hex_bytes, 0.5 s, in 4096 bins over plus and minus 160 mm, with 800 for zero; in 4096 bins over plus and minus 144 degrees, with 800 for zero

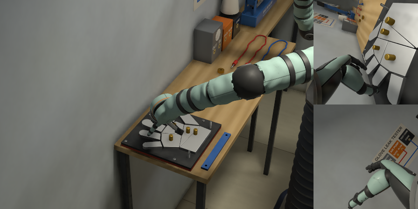R 292 615 1604, -90 -17 -41, -42 5 91, 81, tips 13 -10 103, 18 89 104, 3 89 105. L -35 1032 1245, -45 89 13, -24 1 -97, 34, tips 14 -7 105, 13 -71 105, 6 -37 62. Base. Camera 1096, -1 60 80, 100 2 0

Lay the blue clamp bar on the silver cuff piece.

8027FC7FC8008008000008008008008008008008008008007D4822664800800800ACB7F07C18017FD84F801800800800800800800
